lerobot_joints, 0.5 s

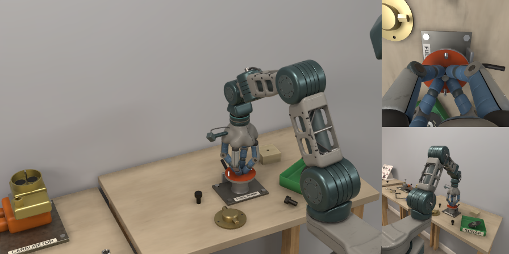R joints 16 -1 21 102 0 57 51, 605 -143 87, 0 0 -100, 41 -91 0, 12, tips 0 -15 158, 14 0 158, 0 16 158, -16 0 158. Torso joints 590. Base. Camera -460 1125 1142, 62 -62 -48, -72 -69 -4
{"j1.pos": 15.6, "j2.pos": -0.8, "j3.pos": 20.6, "j4.pos": 101.7, "j5.pos": -0.2, "j6.pos": 57.5, "j7.pos": 51.5, "grip.pos": 7, "thumb_x.pos": 0.0, "thumb_y.pos": -14.5, "thumb_z.pos": 158.0, "index_x.pos": 14.5, "index_y.pos": 0.0, "index_z.pos": 157.9, "middle_x.pos": 0.0, "middle_y.pos": 16.2, "middle_z.pos": 158.2, "ring_x.pos": -16.3, "ring_y.pos": 0.0, "ring_z.pos": 158.3, "t1.pos": 590.5, "forward.pos": 0.0, "left.pos": 0.0, "turn_left.pos": 0.0}

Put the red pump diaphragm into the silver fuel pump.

{"j1.pos": 15.6, "j2.pos": -0.8, "j3.pos": 20.6, "j4.pos": 101.8, "j5.pos": -0.3, "j6.pos": 57.2, "j7.pos": 51.5, "grip.pos": 40, "thumb_x.pos": 0.0, "thumb_y.pos": -40.5, "thumb_z.pos": 157.3, "index_x.pos": 41.1, "index_y.pos": 0.0, "index_z.pos": 157.8, "middle_x.pos": 0.0, "middle_y.pos": 42.5, "middle_z.pos": 157.2, "ring_x.pos": -40.8, "ring_y.pos": 0.0, "ring_z.pos": 157.5, "t1.pos": 590.4, "forward.pos": 0.0, "left.pos": 0.0, "turn_left.pos": 0.0}
